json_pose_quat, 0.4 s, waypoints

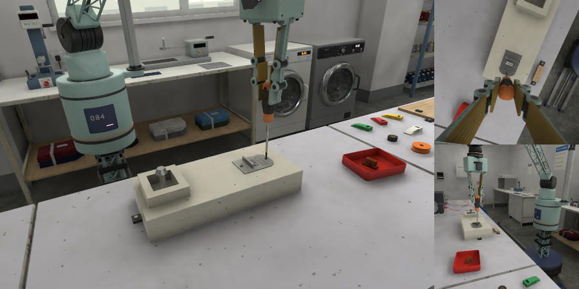R 882 367 252, 0 0 -100, -98 -22 0, 31. Camera 1455 -29 461, -82 36 -45, 43 90 -5
{"arm": {"position": [0.882, 0.367, 0.252], "rotation": [0.001, 0.780, -0.626, 0.000], "gripper": 0.031}}

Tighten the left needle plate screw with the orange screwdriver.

{"arm": {"position": [0.882, 0.366, 0.253], "rotation": [0.001, 0.939, -0.345, 0.000], "gripper": 0.000}}
